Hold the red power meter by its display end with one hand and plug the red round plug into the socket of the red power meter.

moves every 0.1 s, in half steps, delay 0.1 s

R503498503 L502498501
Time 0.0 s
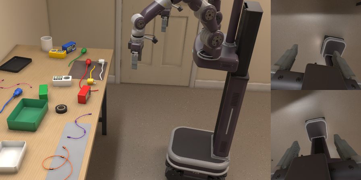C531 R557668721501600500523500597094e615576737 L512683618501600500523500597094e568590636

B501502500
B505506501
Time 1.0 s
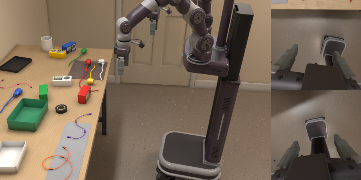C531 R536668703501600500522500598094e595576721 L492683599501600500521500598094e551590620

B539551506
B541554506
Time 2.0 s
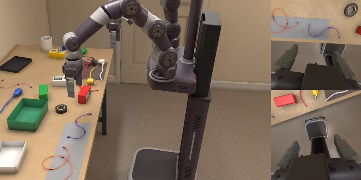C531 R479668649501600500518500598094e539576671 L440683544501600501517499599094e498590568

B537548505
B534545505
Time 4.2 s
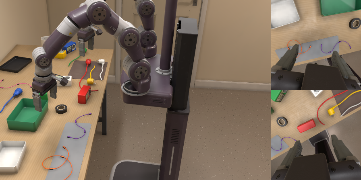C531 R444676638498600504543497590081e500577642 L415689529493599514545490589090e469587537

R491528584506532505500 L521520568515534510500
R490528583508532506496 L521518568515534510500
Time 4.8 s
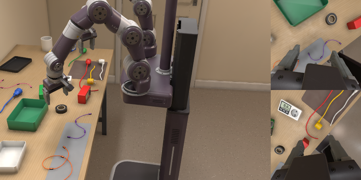C531 R440685664496599511573496568068e493580649 L421696551491594532576485564084e470588542

R490528583509532505500 L523520569517534511500
R491528582509532505496 L523518569517534511497
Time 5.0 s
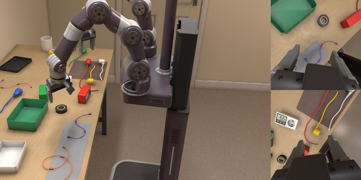C531 R439689673496599513581496559064e489582653 L423698558492592538584485553084e469589543

R491528582506532505500 L524518568515534510500
R491528582506534505500 L524518568515536510500
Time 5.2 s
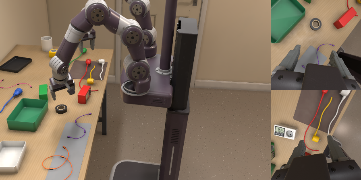C531 R438691680496599515586495551060e486585656 L425700564493590543589486544081e468591545

R491528584509534505500 L524518568517536511500
R490528583508532506500 L522518566517534511500
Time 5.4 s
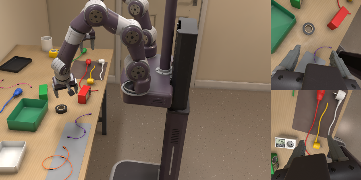C531 R437695691497598518593496537060e483588661 L428703573497587549595488528081e467593547

R489528580508532506500 L522518566515534510500
R491530582506532505497 L524518568515534510500
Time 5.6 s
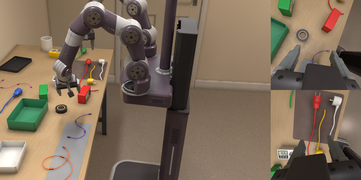C531 R436697697498598520596497528060e480591665 L429704578499585553598490518081e465595549

R492534580507532504500 L524518568517534511500
R492540577507530504500 L525522569517532511500
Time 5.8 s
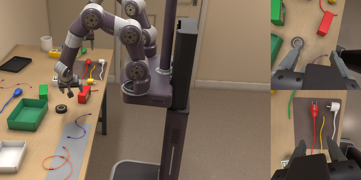C531 R434702708499597522599498514057e477595670 L432707587504581558600493502081e463598552

R494552563506524505500 L523536572513526509500
R498562548505514504500 L520550572510520506500
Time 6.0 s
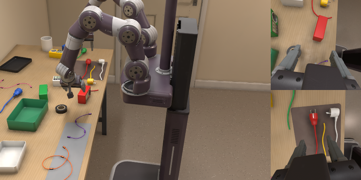C531 R433707716501597524600499503057e474600675 L435710595508579561600498490081e462601555

R500554531503506503500 L514548557506512502500
R500538516 L510536538
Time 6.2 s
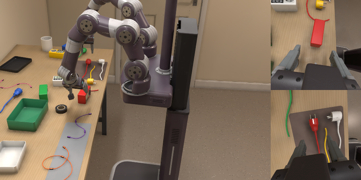C531 R433714721501597525600499499057e472606679 L437716602511577563599499484081e459607559

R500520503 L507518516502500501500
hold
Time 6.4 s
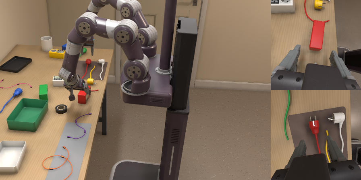C531 R433717722501597525600500498057e470609681 L437720606512577563598499483081e457610562

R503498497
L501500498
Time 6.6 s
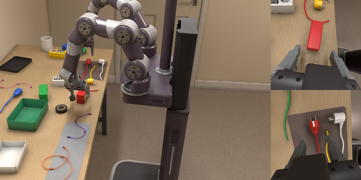C531 R433718722500597526600500498057e470610681 L438720606511577563599500483081e457611563

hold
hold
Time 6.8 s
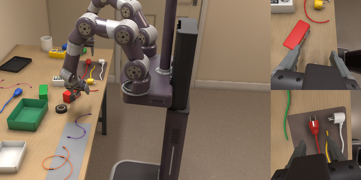C531 R433718722500597526600500498057e470610681 L438720606511577563599500483081e457611563

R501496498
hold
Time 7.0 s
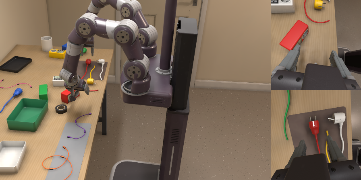C531 R433718722500597526600500498057e470610681 L438720606511577563599500483081e457611563

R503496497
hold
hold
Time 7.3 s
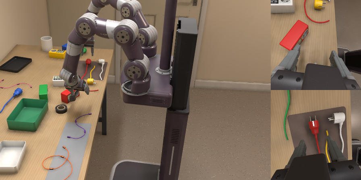C531 R433717722500597526600500498057e470610681 L438720606511577563599500483081e457611563

hold
R502512501500500500497 L489498501497506503500
R500528506500502500493 L476498503493512505500
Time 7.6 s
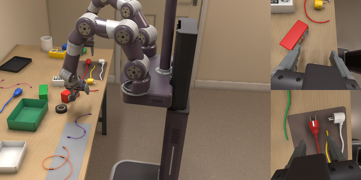C531 R433718722500597526600500498057e470610681 L438720606511577563599500483081e457611563

R498544509 L461500506489518504500
R499550510 L449500507485522505500
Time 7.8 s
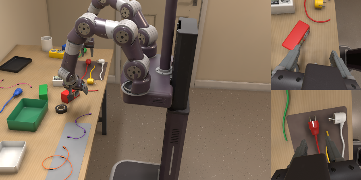C531 R433719723500597526600500498050e469612682 L436720606512578562598501480081e456611564

R501550508 L443500509484526507500
R501544508 L440498509482526509500
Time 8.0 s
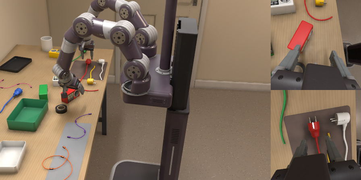C531 R433726724501597526600500497050e467617684 L429720607516582555596501471081e453612566

R503538508 L443498509482526509500
R503534508 L447498507484524507500
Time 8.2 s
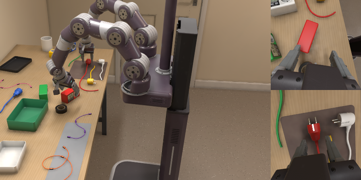C531 R432732725501597526600500497050e466621686 L423720608519585548592501461081e450614569

R502530507 L459498505488518505500
R500526506 L472500502490512505500
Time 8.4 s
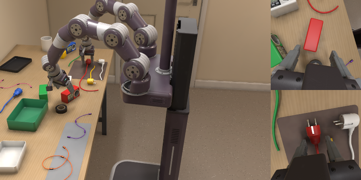C531 R433736726501597526600500497050e466624687 L417720609522589541588501452081e447616571

R502514501 L486500498
L497498497
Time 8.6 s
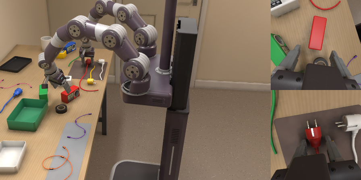C531 R432738727501597526600500498050e465627688 L414720610522590537586500449081e446618573

hold
R501496498500502500460
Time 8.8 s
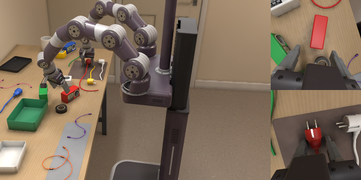C531 R432740727501597526600500498050e465628688 L412720610522591536585500447081e446618573

R501498498500502500460
R501498498500500500460
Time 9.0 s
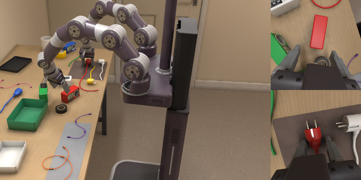C531 R433739727501597526600500497050e465628688 L413720610522591536585500447081e446618573

R501498498500500500490
R501498498500500500490
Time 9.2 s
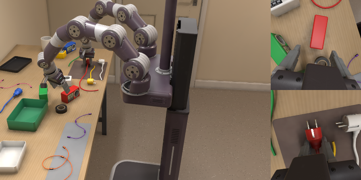C531 R432740727501597526600500497030e465628688 L412720610522591536585500447081e446618573

R501498498502500501490
hold
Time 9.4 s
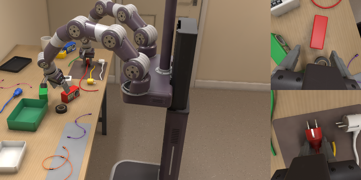C531 R432740727501597526600500497030e465628688 L413720610522591536585500447081e446618573

hold
hold
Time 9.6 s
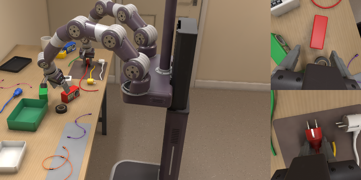C531 R432740728501596526600500497030e465628688 L413720610522591536585500447081e446618573

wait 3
L504496498
hold
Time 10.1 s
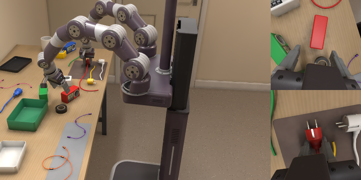C531 R432740728501597526600500497030e465628688 L413720610522591536585500447081e446618573

hold
hold
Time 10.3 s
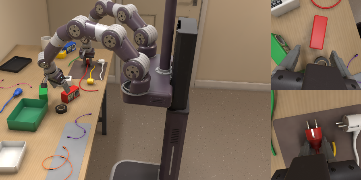C531 R432740728501597526600500497030e465628688 L413720610522591536585500448081e446618573

R502476494 L506512502
R502452488 L511528509
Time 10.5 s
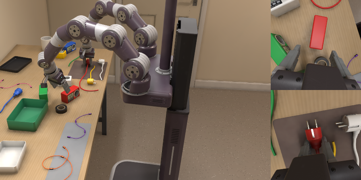C531 R433739727501597526600500497030e465628688 L413720610522591536585500448081e446618573

R500424484 L514540515
R500404482 L514546517501498498500
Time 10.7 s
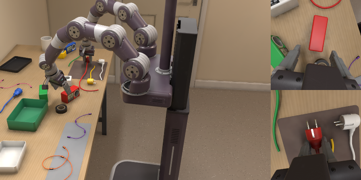C531 R432733726500596526600500497030e466624687 L414724611522591536585500447081e446620574

R501394480 L514544517
R503392479 L512540513
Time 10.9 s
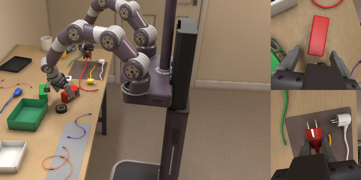C531 R432725725500596527600501497030e468616684 L415728613523590536585499448081e445623576

R503390479 L512536513
R500390479 L511534512
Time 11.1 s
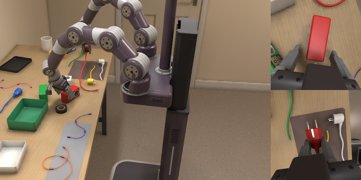C531 R433711722500596526600501497030e471608680 L417734615523590536585499448081e444627577

R500390479 L509532511
R498390477500500497500 L508526509
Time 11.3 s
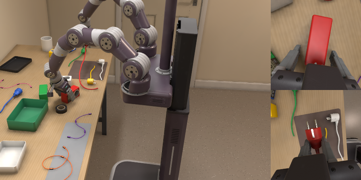C531 R432700720500596526600501497030e475601677 L418738617523590536585499448081e444630579

R502392473500498497500 L505514507
R506396463498496499500 L503504500502500501460
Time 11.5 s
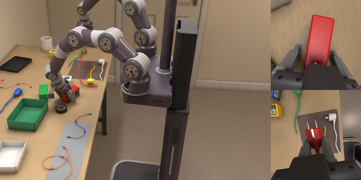C531 R432691718500596526600500497030e479595673 L418740617523590536585499448081e444632580

R511414438498488499500 L501498498502500501460
R517438415498478499500 L501496498500500500460
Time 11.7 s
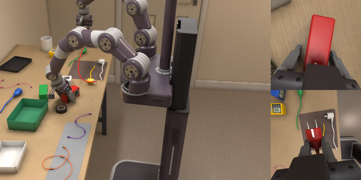C531 R433678713500596526600500500030e483589669 L418741618523590537585500448060e444633580

R520466399498470499500 L501498498500500500460
R523486393498468499500 L503498497500500500490
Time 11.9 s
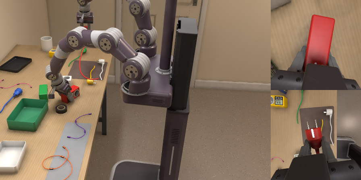C531 R435673704497596527600500510030e489584663 L418741618523590536585499448049e444633580

R524496392498466499500 L503498497500498500490
R525498390498466499500 L501498498499500502490
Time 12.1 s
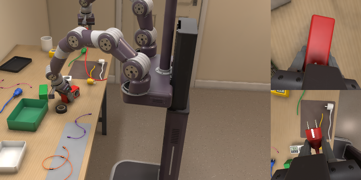C531 R437672693494596526598500522030e494581657 L419741618523590536585499448049e444633580

R527498389497466500500
R527498389497466500500 L501498498500500500500
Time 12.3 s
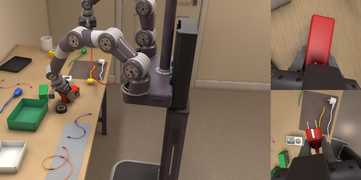C531 R439672681491596526594500534030e499579652 L418741618522591536585500448049e444633580

R527498389497464497500
R525500390497464497500
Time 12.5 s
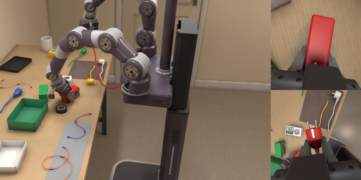C531 R441672672488596525590500543030e504577648 L419741618522590536585500448049e444633580

R525500390496466499500e528490482
R527500389497466500500e524490484
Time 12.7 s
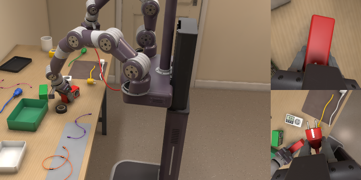C531 R444672658485596523582499557030e508576645 L419741618523590536585500448049e444633580

R527500389498466499500
R527502389497466497500
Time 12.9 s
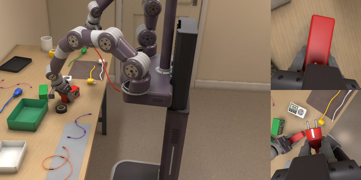C531 R447672647482596521575499567030e511575643 L419741618523590536585500448049e443632580

R525510390496466499500
R524526397497466500500
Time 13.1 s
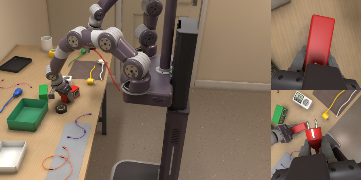C531 R449672635480596519566499575030e513575642 L419741618522590536585500448049e443633580

R518556421500474503500
R509584450502482504500
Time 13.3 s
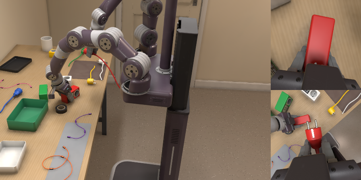C531 R451676625477596517557499582030e512575640 L419741618522590536585500448049e443633580

R501600477500490506500
R498604493502496507500e437548457
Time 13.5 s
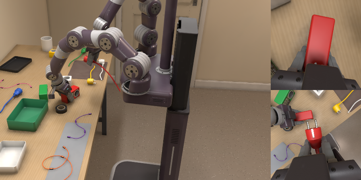C531 R451686621475595517552498585030e506578635 L419741618522590536585500448049e443633580

R499604502502498507500
R500598503502500507500
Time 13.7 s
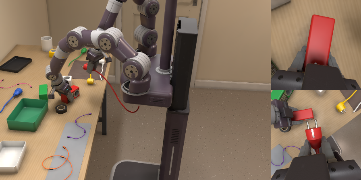C531 R451695621473595518552499585030e499583630 L418741618522590536585500448049e444633580

R500576503502500507500
R503552503
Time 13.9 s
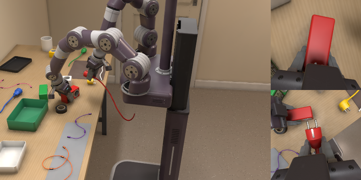C531 R450708622470593520552499585030e494591627 L418741618522590536585500448049e444633580

R504526501
R503508500499500502500
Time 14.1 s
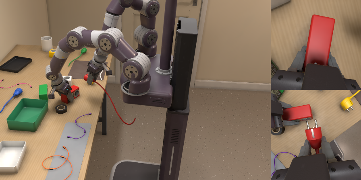C531 R450712622469593520552499586030e493596626 L418741618522590536585500448049e444633580

hold
hold
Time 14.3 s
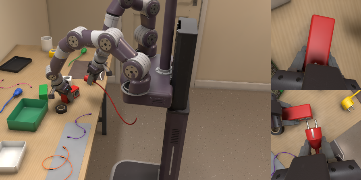C531 R450713622468593520552500586030e493597626 L418741618522590536585500448049e444633580

hold
hold
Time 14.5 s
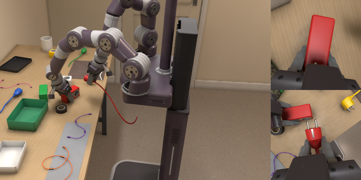C531 R450713622468593519552500586030e493597626 L418741618522590536585500448049e444633580

hold
hold
